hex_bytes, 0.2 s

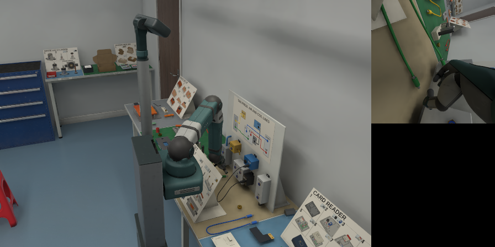R 253 1160 1691, 55 83 7, -15 1 99, 13, tips 17 27 107, 17 67 108, 6 44 74. Base. Camera 2063, 0 44 90, 100 0 0

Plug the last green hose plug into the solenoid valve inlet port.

8668088517EC80C80EDC1800800800800800800800800800800800800
